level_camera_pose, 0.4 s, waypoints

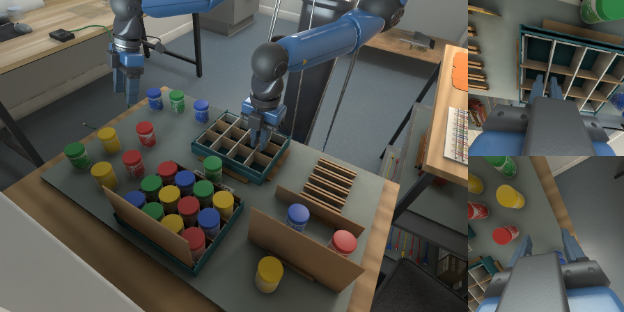R -287 432 636, -21 96 -20, -68 0 73, 62. L 83 481 505, 1 100 0, -85 1 53, 15. Base. Camera 546, 3 73 69, 100 -4 0
R428608409479596480432500573062 L521620376501600500415501553015 B500500500

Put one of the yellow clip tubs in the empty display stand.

R424600393488598486422500563062 L520603341495599491415501553062
